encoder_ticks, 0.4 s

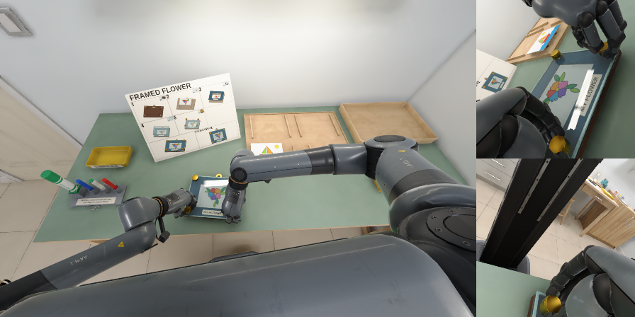R joints 46 44 -81 112 90 -66 -81, 310 -34 802, 0 0 -100, -86 51 0, 15, tips 15 29 123, 25 62 124, 6 59 124, -13 40 64. L joints 1 67 -59 127 14 -34 28, 352 146 802, -1 1 -100, -68 73 2, 15, tips 17 -31 122, 25 -64 124, 6 -61 123, -13 -41 62. Torso joints 728. Base. Head -9 57. Camera 120 -9 1469, 54 -9 -84, -16 -99 0
2575,2549,1128,3323,3078,1297,1123,15,15,29,123,25,62,124,6,59,124,-13,40,64,2059,2805,1377,3497,2212,1660,2364,15,17,-31,122,25,-64,124,6,-61,123,-13,-41,62,728,0,0,2048,1946,2697

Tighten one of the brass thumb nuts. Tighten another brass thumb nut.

2447,2664,1159,3444,2865,1518,1513,0,21,61,111,24,45,118,6,47,118,-13,40,59,2490,2901,1059,3479,2798,1784,1779,0,20,-60,110,24,-49,119,6,-49,118,-13,-41,58,728,0,0,2048,1947,2697
